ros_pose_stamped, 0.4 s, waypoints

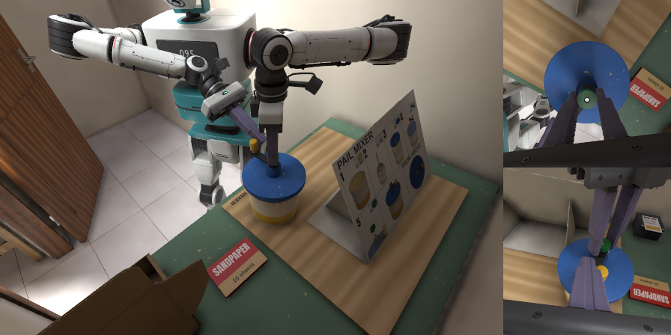R 305 270 235, 31 79 -53, 93 -37 0, 0. L 351 317 228, 0 0 -100, 97 23 0, 29. Camera 810 449 657, -66 -28 -70, -32 94 -7
right_pose: {position: {x: 0.3045, y: 0.2699, z: 0.2353}, orientation: {x: -0.724, y: -0.491, z: -0.400, w: 0.272}}
right_gripper: {position: 0.0000}
left_pose: {position: {x: 0.3515, y: 0.3170, z: 0.2283}, orientation: {x: -0.621, y: -0.784, z: 0.001, w: 0.001}}
left_gripper: {position: 0.0289}

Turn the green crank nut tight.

right_pose: {position: {x: 0.3047, y: 0.2700, z: 0.2355}, orientation: {x: -0.724, y: -0.491, z: -0.401, w: 0.272}}
right_gripper: {position: 0.0003}
left_pose: {position: {x: 0.3515, y: 0.3170, z: 0.2284}, orientation: {x: -0.901, y: -0.434, z: 0.000, w: 0.001}}
left_gripper: {position: 0.0000}
